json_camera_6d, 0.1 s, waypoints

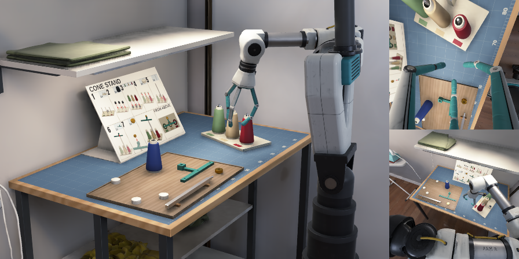R 145 -29 2254, -19 89 42, 56 45 -70, 53, tips 0 -32 199, 29 17 199, -28 16 199. Camera 772, 0 -96 -30
{"arm": {"position": [0.145, -0.029, 2.254], "rotation": [0.808, -0.101, 0.581, 0.558, 0.447, -0.699], "gripper": 0.053, "thumb": [0.000, -0.032, 0.199], "index": [0.029, 0.017, 0.199], "middle": [-0.028, 0.016, 0.199]}}

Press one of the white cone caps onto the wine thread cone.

{"arm": {"position": [0.106, -0.007, 2.189], "rotation": [0.809, -0.109, 0.577, 0.564, 0.420, -0.711], "gripper": 0.053, "thumb": [0.000, -0.031, 0.199], "index": [0.029, 0.017, 0.199], "middle": [-0.029, 0.016, 0.199]}}
